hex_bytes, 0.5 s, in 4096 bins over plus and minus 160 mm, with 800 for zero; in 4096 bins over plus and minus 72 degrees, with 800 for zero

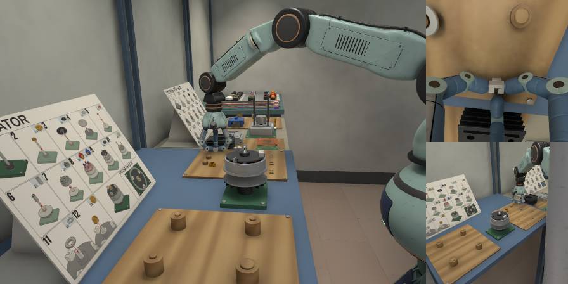R -4 338 1074, 0 100 0, -84 0 54, 18, tips 0 -19 132, 15 9 132, -13 8 131. Base. Camera 342, -1 27 96, 100 4 0

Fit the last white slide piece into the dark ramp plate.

8FB73A69F7FF800700E908008127F17EC7F57FD80E7EB7FB800800800
